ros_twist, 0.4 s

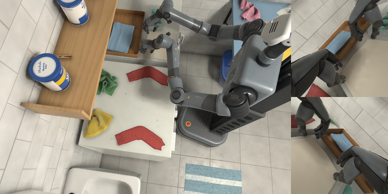R 687 -238 909, 1 0 -100, 82 57 1, 28, tips 17 25 123, 26 69 124, 6 69 124, -15 69 121. L 642 -83 907, 0 0 -100, -100 6 0, 28, tips 17 -25 124, 26 -69 125, 6 -69 125, -15 -70 121. Base. Camera 362 627 2095, 13 -31 -94, -92 -39 0

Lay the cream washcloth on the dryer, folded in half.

right_twist: {linear: {x: 0.000, y: 0.000, z: -0.053}, angular: {x: 0.01, y: 0.00, z: 0.00}}
right_gripper: {position: 0.028}
right_thumb: {thumb_x: 0.000, thumb_y: 0.000, thumb_z: 0.000}
right_index: {index_x: 0.000, index_y: 0.000, index_z: 0.000}
right_middle: {middle_x: 0.000, middle_y: 0.000, middle_z: 0.000}
right_ring: {ring_x: 0.000, ring_y: 0.000, ring_z: 0.000}
left_twist: {linear: {x: -0.001, y: 0.000, z: -0.053}, angular: {x: 0.01, y: 0.00, z: 0.01}}
left_gripper: {position: 0.028}
left_thumb: {thumb_x: 0.000, thumb_y: 0.000, thumb_z: 0.000}
left_index: {index_x: 0.000, index_y: 0.000, index_z: 0.000}
left_middle: {middle_x: 0.000, middle_y: 0.000, middle_z: 0.000}
left_ring: {ring_x: 0.000, ring_y: 0.000, ring_z: 0.000}
cmd_vel: {linear: {x: 0.000, y: 0.000}, angular: {z: 0.000}}
